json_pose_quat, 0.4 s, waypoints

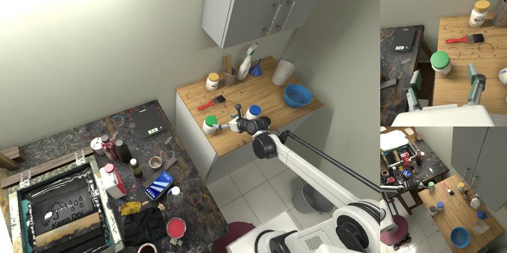R 696 -59 168, 71 12 -69, 17 -99 0, 111. Base. Camera 242 457 1101, 45 -30 -84, -45 -89 7
{"arm": {"position": [0.696, -0.059, 0.168], "rotation": [0.032, -0.916, -0.077, -0.392], "gripper": 0.111}, "base": [0.000, 0.000, 0.000]}

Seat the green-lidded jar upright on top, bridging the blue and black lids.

{"arm": {"position": [0.709, -0.043, 0.157], "rotation": [0.037, -0.915, -0.083, -0.392]}}
